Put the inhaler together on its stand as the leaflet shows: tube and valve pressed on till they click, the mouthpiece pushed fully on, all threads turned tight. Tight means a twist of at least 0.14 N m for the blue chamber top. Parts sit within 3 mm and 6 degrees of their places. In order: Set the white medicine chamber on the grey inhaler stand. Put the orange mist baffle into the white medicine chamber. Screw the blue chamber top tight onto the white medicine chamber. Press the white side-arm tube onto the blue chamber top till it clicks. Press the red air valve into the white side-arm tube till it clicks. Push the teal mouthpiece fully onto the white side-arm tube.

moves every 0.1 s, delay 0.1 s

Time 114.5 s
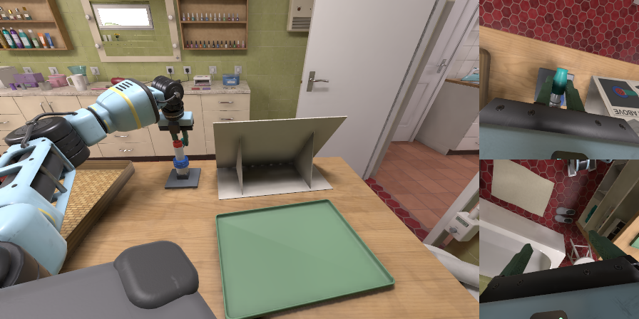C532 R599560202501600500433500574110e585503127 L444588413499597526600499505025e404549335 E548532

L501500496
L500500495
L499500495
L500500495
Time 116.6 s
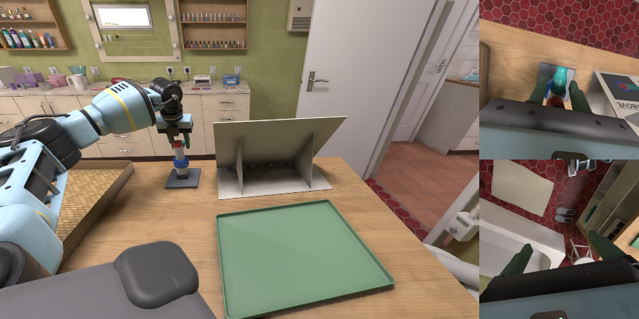C532 R599560202501600500433500574110e585503127 L444588409499597526600499505041e400549333 E548532

L500477504
L501470504
L501467504
L500461505
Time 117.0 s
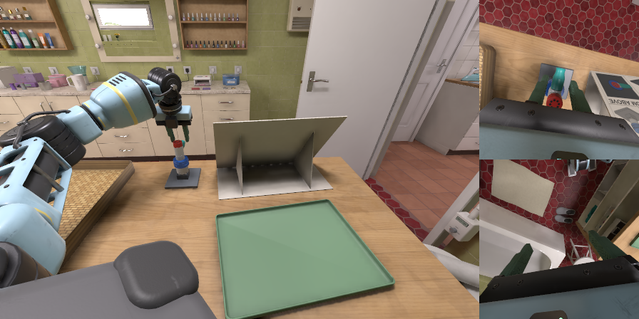C532 R599560202501600500433500574110e585503127 L444580410499597526600499505041e403548335 E548532

L500457504
L500462503e515487506
L500473502e511488504
L500486501
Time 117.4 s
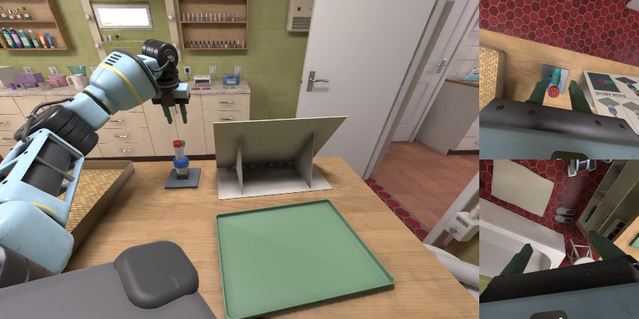C532 R599561202501600500433500574110e585504127 L444562412500597526600499505041e410542338 E548532

hold
L500500500
hold
hold
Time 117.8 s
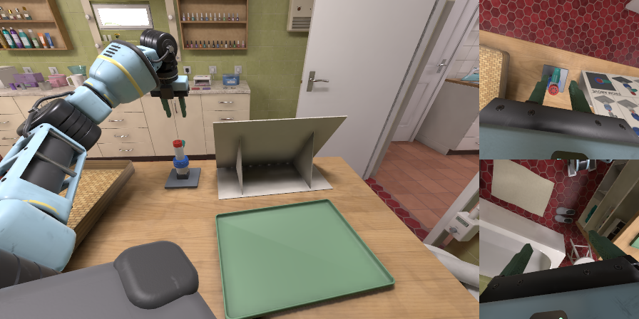C532 R599560202501600500433500574110e584503126 L444559412499597526600499505041e410542338 E548532

hold
hold
hold
hold
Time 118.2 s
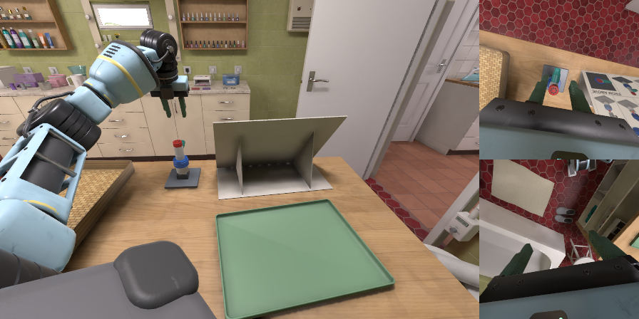C532 R599560202501600500433500574110e584503127 L444559412499597526600499505041e410542338 E548532

hold
hold
hold
hold
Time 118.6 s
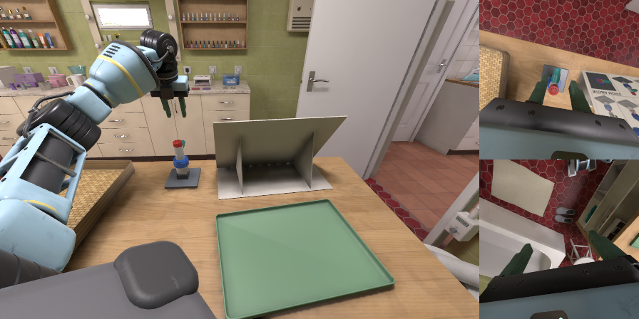C532 R599560202501600500433500574110e584503127 L444559412499597526600499505041e410542338 E548532

done
